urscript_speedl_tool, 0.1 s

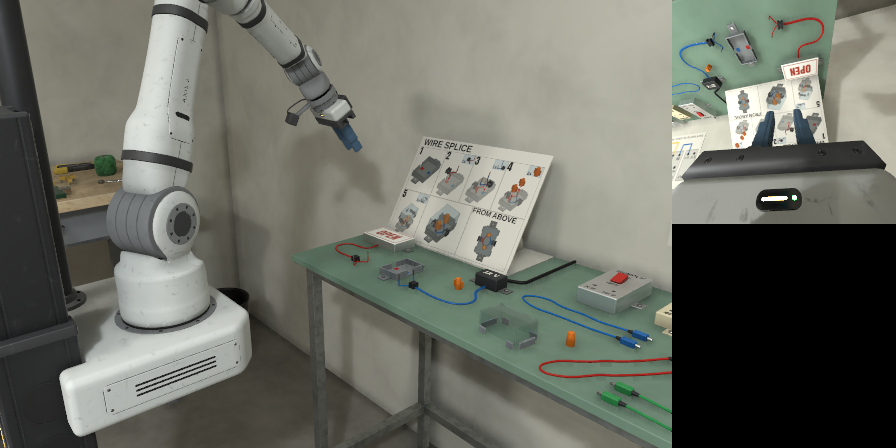R 32 236 1347, 48 84 27, -48 0 87, 26. Base. Camera 534, -1 31 95, 100 3 0

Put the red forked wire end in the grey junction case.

speedl(in_tool([0.052, 0.000, 0.079, 0.00, 0.00, 0.00]), a=5)
rq_move(194)
set_base([0.000, 0.000, 0.00])
